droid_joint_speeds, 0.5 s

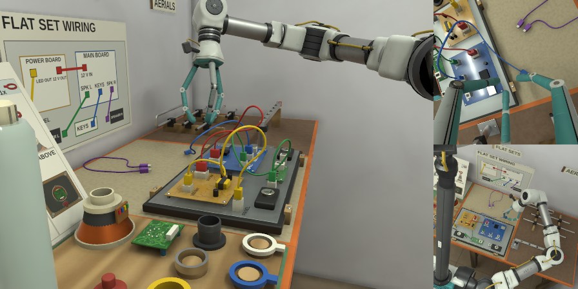R joints 118 49 -87 84 -68 92 -91, 644 -158 844, -7 32 -95, 61 -74 -29, 33, tips 0 -20 199, 27 16 200, -15 9 199. Torso joints 117. Base. Camera 315 671 1042, 32 -90 -29, -94 -34 1

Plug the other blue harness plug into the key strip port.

[-0.04, -0.35, -0.17, -0.19, -0.28, 0.07, -0.10, 0.81, 0.000, 0.000, 0.000, 0.000, 0.000, 0.000, 0.000, 0.000, 0.000, 0.000, 0.000, 0.000, 0.000]
